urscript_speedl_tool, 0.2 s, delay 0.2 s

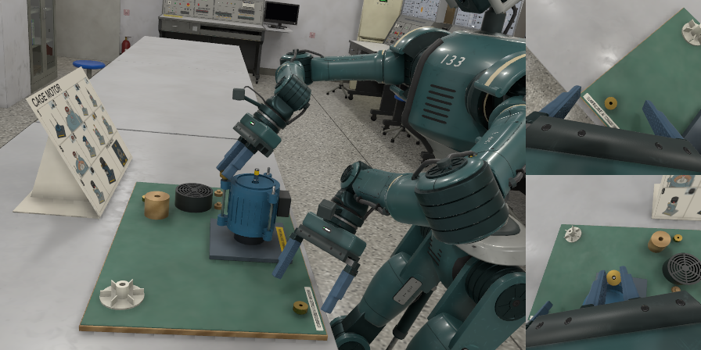R -34 363 988, -57 78 -25, -41 -1 91, 24. L 124 477 755, -41 84 -35, -65 0 76, 110. Base. Camera 540, 4 35 94, 99 -11 0

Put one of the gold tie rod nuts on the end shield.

speedl(in_tool([0.000, 0.000, 0.000, 0.00, 0.00, 0.00]), a=5) # right
rq_move(169) # right
speedl(in_tool([0.000, 0.000, 0.000, 0.00, 0.00, 0.00]), a=5) # left
rq_move(0) # left
set_base([0.000, 0.000, 0.00])
